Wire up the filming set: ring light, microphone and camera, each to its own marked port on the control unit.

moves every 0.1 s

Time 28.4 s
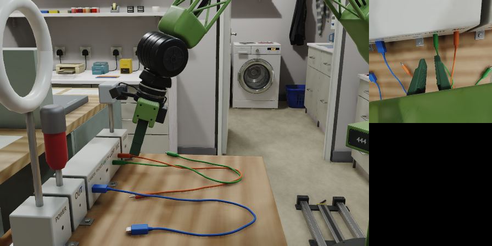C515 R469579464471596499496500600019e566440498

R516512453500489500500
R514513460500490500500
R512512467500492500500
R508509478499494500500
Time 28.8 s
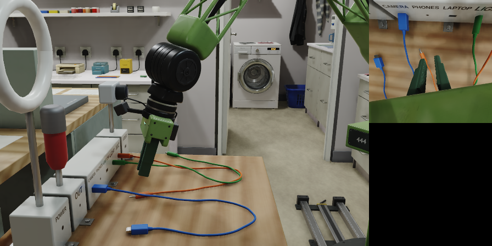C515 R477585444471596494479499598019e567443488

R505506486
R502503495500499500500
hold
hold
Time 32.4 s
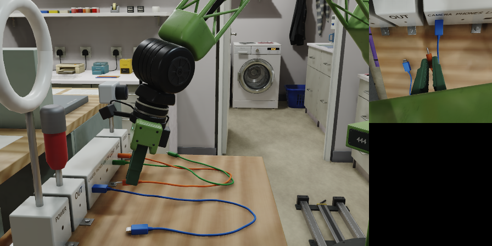C515 R472582425472596496490501599010e566450476

R479511471500515500500
R478513478500512501500
R479512484500509501500
R483508492
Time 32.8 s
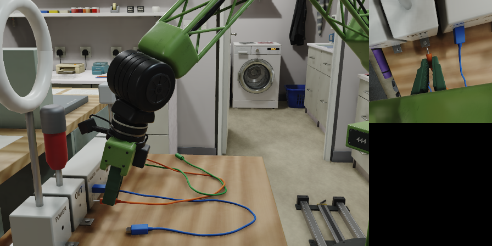C515 R463586415471596502508500600010e561463468

R488504498500502500500
R494500500
hold
hold
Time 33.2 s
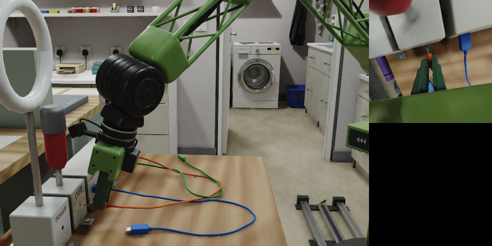C515 R459588414471596503510500599010e559466467

hold
R497500500500499500500
R494500500
R492500501
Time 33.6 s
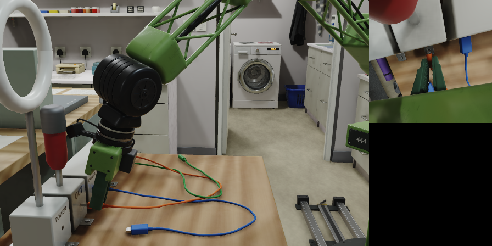C515 R458588414471596503509500600010e558467468

R492499501
R491499501
R490500502
R490500502
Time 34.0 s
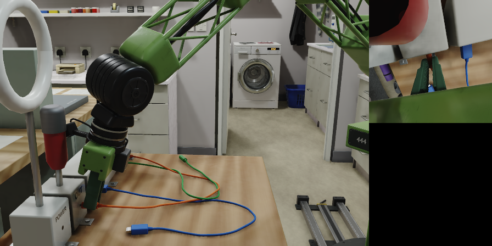C515 R455587414472596503509500600010e556469468

R489500501
R491500501
hold
hold
R497500501
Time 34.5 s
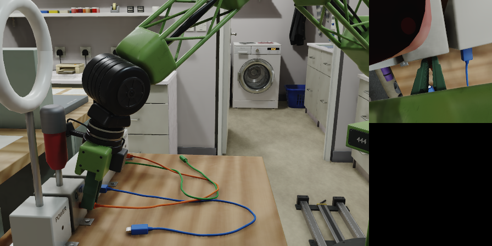C515 R454587414473596503509500600010e555470468

R500500500
R501500501
hold
hold
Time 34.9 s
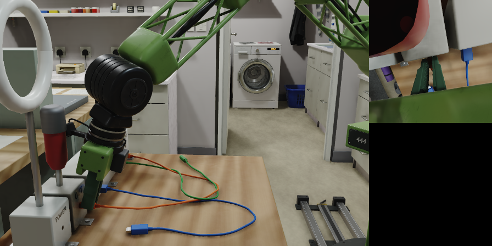C515 R454588414471596502509501600010e556469468

R500499502501500500515
R499499502
hold
hold
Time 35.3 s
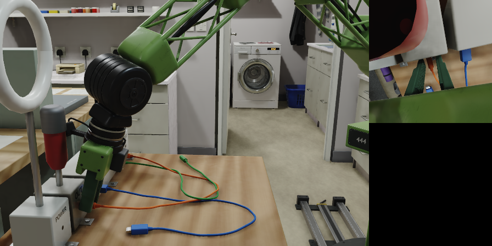C515 R454587415471596503509500600025e556469468

hold
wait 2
R502495499
R504488499
R511479498500499501500
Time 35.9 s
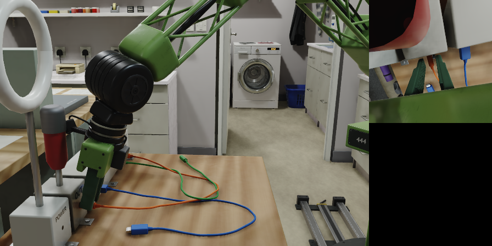C515 R455585414471596503509500600025e557468468

R519476496500497502500
R533489491500492504500
R542508486500488506500
R543516486500488506500
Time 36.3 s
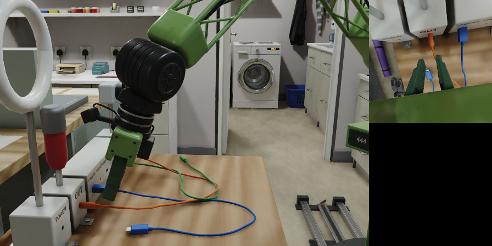C515 R465580412467594500501500600025e567457467

R537513488499490505500
R526509492499492504500
R516506495500495502500
R507504498
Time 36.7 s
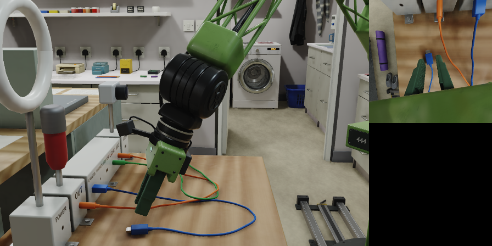C515 R479585407460591494486500599025e573452465

R502501499
R500500500500500500500
hold
hold
hold
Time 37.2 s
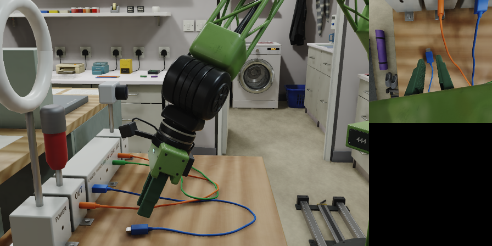C515 R480586407460591494486500599025e573452465

hold
hold
R499500501
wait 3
R499504498500501500500
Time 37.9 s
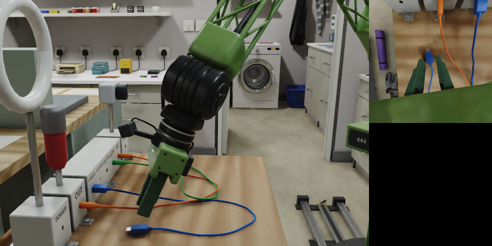C515 R480586407460591494486500599025e573452465

R499509497500503500500
R498515497500503500500
R498517497500503500500
R499516498
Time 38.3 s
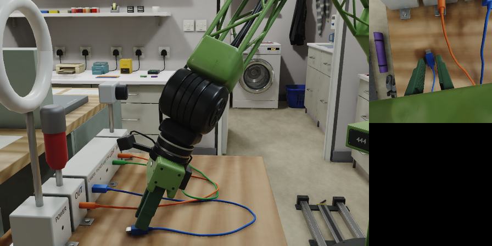C515 R479592406460592496491500600025e571456462

R500512499
R500506501
hold
hold
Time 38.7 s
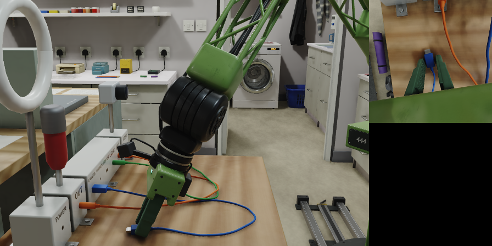C515 R479594406460591496490500600025e570458461

R501500499500500500475
hold
R500500500
hold
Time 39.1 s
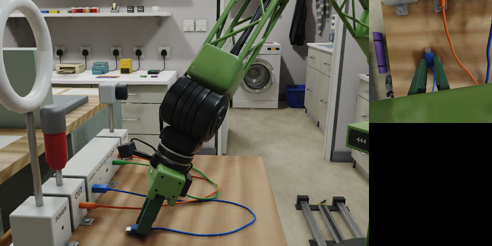C515 R479594406460591496490500600017e570458461

hold
hold
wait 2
R501494500
R502487502
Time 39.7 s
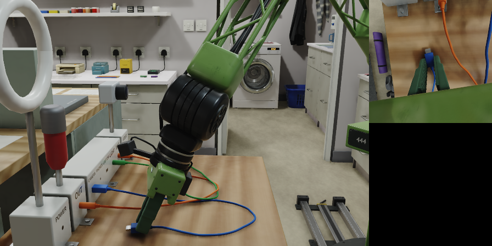C515 R479593406460591496490500600017e571457462

R502477511500501500500
R501473521
R500474536500502500500
R499482547500503500500
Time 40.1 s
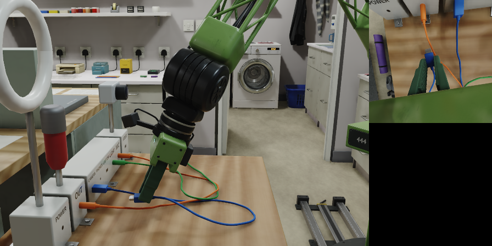C515 R480583417459591497493500600017e574448469

R498490553500504500500
R498496555501503500500
R498500556501503500500
R498500556500504500500
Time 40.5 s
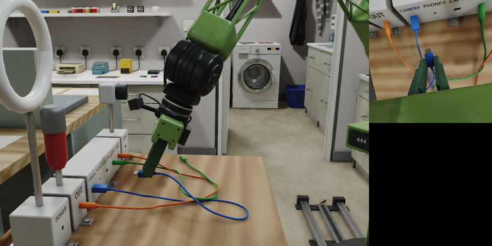C515 R479581441459591499498500600017e573441482

R498499556500504500500
R497500555500503500500
R498500555501503499500
R498500556501504499500
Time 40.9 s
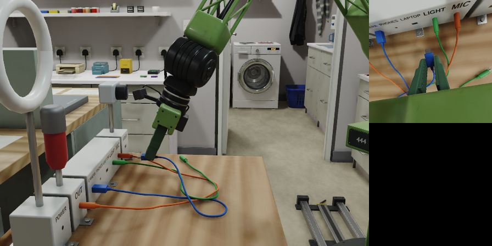C515 R478581465460591501503500600017e571436495

R498501556500504500500
R497501556500503500500
R494504555500503500500
R489508551500503500500
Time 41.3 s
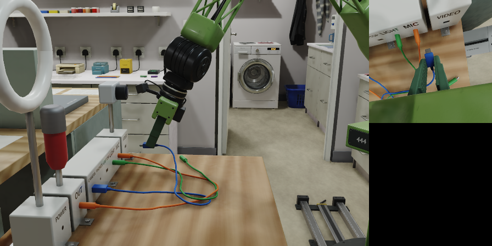C515 R476582489459591503508500600017e569433509

R483513541501503500500
R479514529
R481510516
R486503507
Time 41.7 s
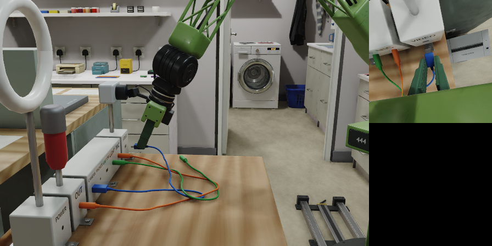C515 R468587500460591504509500600017e562437516

R492500501
hold
hold
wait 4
R501500500
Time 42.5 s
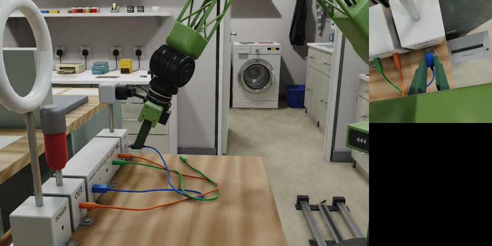C515 R467587500459591504509500600017e561438516

hold
hold
hold
R497500500499500500500
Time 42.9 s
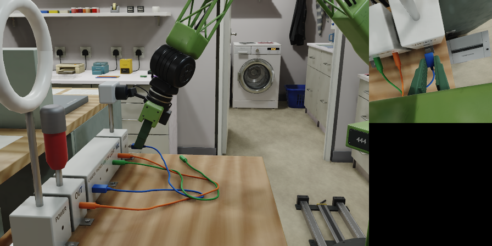C515 R467587500459591504509500600017e561438516

R495501500
R493501501
R492500501
R492500501
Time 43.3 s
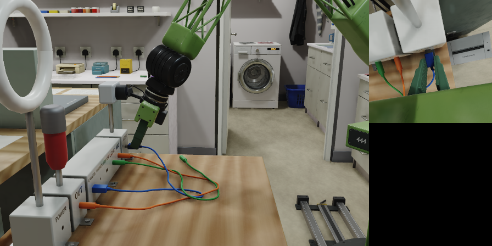C515 R464587500460591504509500600017e560439516

R492500500
R491500501
R490500501
hold
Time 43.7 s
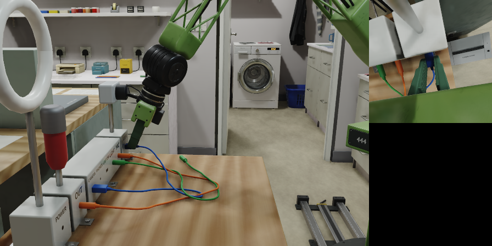C515 R463587500461592503509500600017e559440517

hold
R497500500
R500500500
R501500500
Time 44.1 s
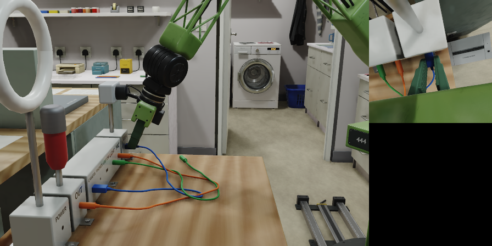C515 R463587500460591503509500600017e559440517

hold
hold
R500500500500501500514
hold
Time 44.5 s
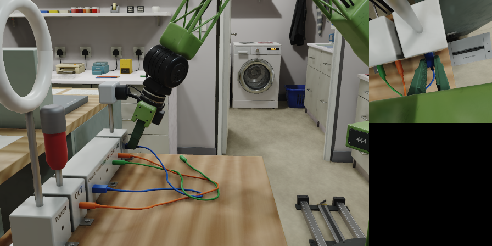C515 R463587500459591504510501599022e559440517

hold
hold
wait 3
R501495500
R503488500
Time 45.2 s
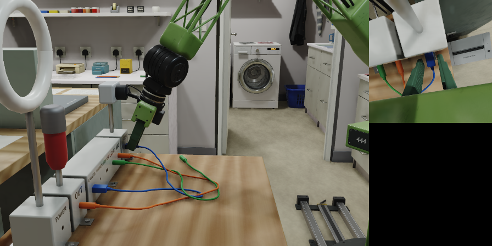C515 R463586500459591504510501599031e559439517

R508478500500502499500
R512473499500505499500
R516483498499510499500
R518498498499515499488
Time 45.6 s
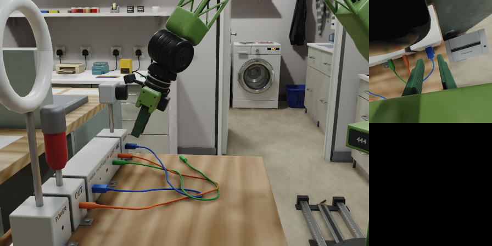C515 R468577499461592506518501598031e566433517

R519506498499518498500
R519505498499519498500
R519505498499519498500
R519506497499519498500
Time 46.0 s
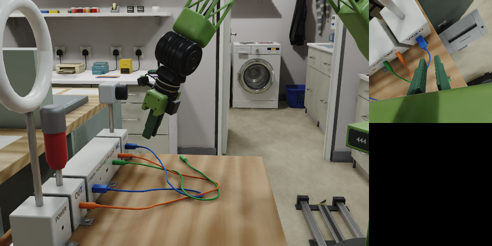C515 R476580499466593515544502590019e568432512

R520506497499519498500
R520506498499519498500
R520506498499518498500
R520505497499518498500
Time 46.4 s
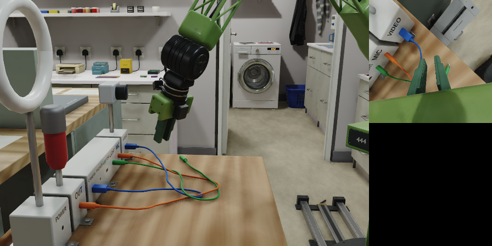C515 R484582498473594522567502574019e569433509

R520506497499519498500
R520506497499519498500
R520505497499518498500
R519505497499518498500
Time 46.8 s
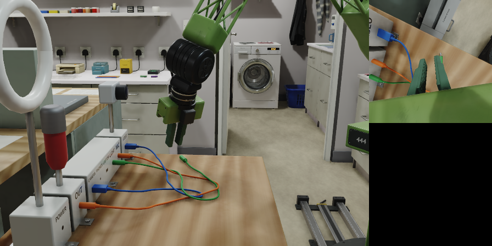C515 R493584496483595526585501553019e570433506

R517505497499517499500
R515505497499514499500
R511502498499510499500
R506501499499506499500
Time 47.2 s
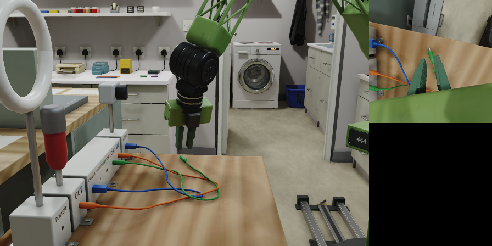C515 R499586495490595528594501534019e570433504

R503501500
hold
hold
hold
R499504501500499500500
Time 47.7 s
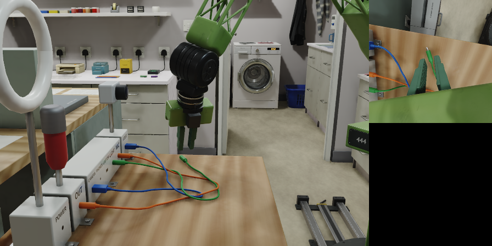C515 R500586495491596528595500532019e570433504

R498508502500497500500
R497514502500496499500
R497517502500496499500
R498516501500497500500
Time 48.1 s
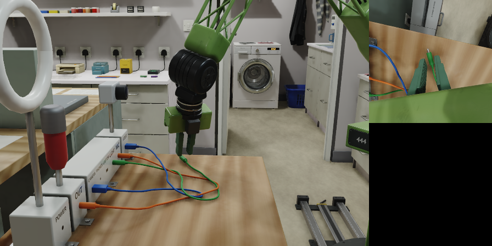C515 R499592496490596527593499536019e567436503

R500512501
R500506500
hold
hold
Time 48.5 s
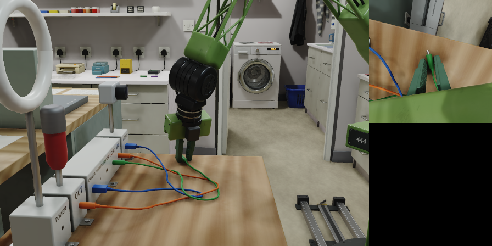C515 R499595496490596527593500537019e565438503

R500500500500500500481
R500500500
hold
hold
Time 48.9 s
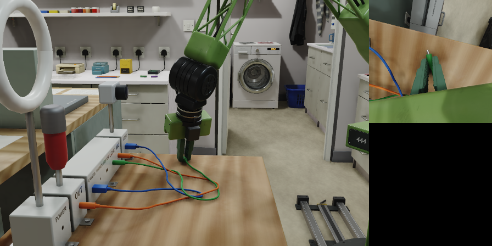C515 R499595496490596527593500537011e565438503

hold
hold
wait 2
R501495499
R502489498
